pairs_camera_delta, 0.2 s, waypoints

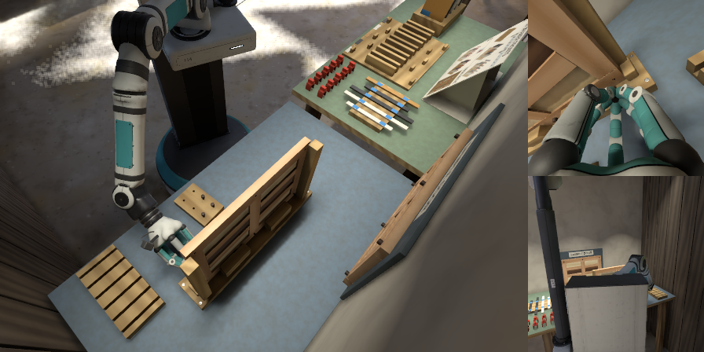R -206 242 867, 64 76 11, -38 19 90, 6, tips 0 -12 147, 10 -3 147, 6 8 146, -7 9 147, -12 -4 147. Base. Camera 934, 5 -53 -85

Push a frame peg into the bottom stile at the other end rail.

position x=+6 y=+5 z=-7 rotation rx=+0.8 ry=-0.3 rz=-0.2 grip=-6 thumb thumb_x=+0 thumb_y=+12 thumb_z=-7 index index_x=-18 index_y=+5 index_z=-11 middle middle_x=-9 middle_y=-12 middle_z=-9 ring ring_x=+9 ring_y=-17 ring_z=-12 little little_x=+18 little_y=+5 little_z=-11 | base forward=+0 left=+0 turn_left=+0.0
